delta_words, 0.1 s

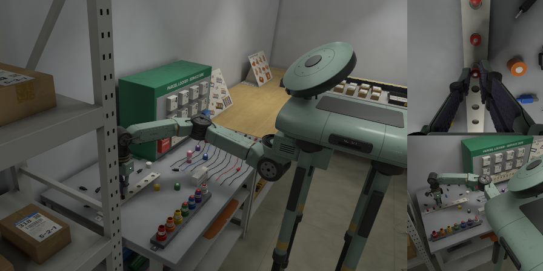R -273 802 1090, 0 100 0, -88 0 48, 14. Base. Camera 857, 3 43 90, 100 -8 0

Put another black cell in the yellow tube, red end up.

R right 12 up 29 near 7 tipaway 0 close 4 B500500500
